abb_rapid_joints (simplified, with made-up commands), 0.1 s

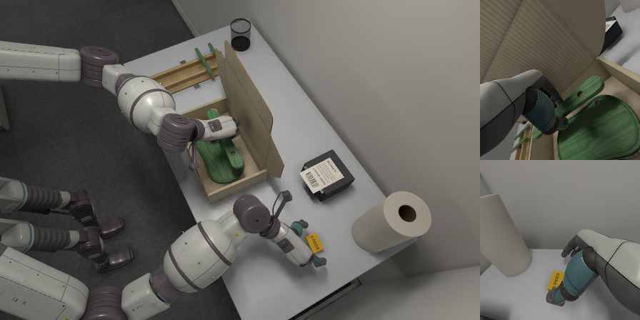R joints 47 41 -22 84 -1 -78 120, 843 -569 71, 64 -3 -77, -5 -100 0, 64, tips 22 1 153, 22 116 154, 8 55 93. L joints 74 6 -70 91 6 -100 59, 746 -142 116, 17 28 -94, -98 1 -17, 28, tips 21 -32 153, 29 -80 154, 6 -82 153. Torso joints 521. Base. Camera 574 -627 992, 19 39 -90, 90 -43 0
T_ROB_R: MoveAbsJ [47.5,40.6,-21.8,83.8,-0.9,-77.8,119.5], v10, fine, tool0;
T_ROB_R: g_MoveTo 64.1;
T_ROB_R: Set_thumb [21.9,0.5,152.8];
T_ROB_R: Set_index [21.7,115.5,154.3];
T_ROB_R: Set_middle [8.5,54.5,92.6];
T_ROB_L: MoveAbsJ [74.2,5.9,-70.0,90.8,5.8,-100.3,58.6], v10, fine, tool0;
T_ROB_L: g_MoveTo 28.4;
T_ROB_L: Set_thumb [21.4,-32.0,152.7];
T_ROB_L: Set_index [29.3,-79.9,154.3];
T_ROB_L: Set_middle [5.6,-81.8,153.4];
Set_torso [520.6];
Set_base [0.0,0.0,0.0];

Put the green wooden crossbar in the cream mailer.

T_ROB_R: MoveAbsJ [47.4,40.6,-21.8,83.7,-0.9,-77.8,119.6], v10, fine, tool0;
T_ROB_R: g_MoveTo 64.2;
T_ROB_R: Set_thumb [21.8,1.2,153.6];
T_ROB_R: Set_middle [8.5,54.5,92.5];
T_ROB_L: MoveAbsJ [72.6,6.3,-70.7,89.7,4.7,-97.9,59.7], v150, fine, tool0;
T_ROB_L: g_MoveTo 13.6;
T_ROB_L: Set_thumb [23.5,-56.6,145.3];
T_ROB_L: Set_index [29.1,-63.9,149.5];
T_ROB_L: Set_middle [5.9,-75.1,150.8];
